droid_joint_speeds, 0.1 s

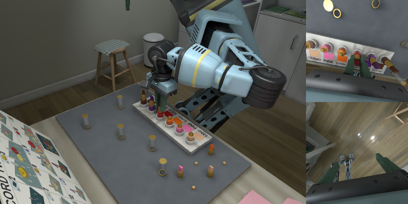R joints 8 125 39 110 123 -88 38, 438 -345 246, 0 0 -100, 0 -100 0, 110. L joints -48 80 87 136 94 -96 71, 310 429 88, 0 0 -100, 57 -82 0, 16. Torso joints 336. Base. Camera 384 1123 614, -5 -81 -59, -100 6 0

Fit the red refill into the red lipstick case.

[0.00, 0.00, 0.00, 0.00, 0.00, 0.00, 0.00, 0.00, -0.01, 0.00, -0.02, 0.00, -0.02, 0.02, 0.00, 0.74, 0.000, 0.000, 0.000, 0.00]
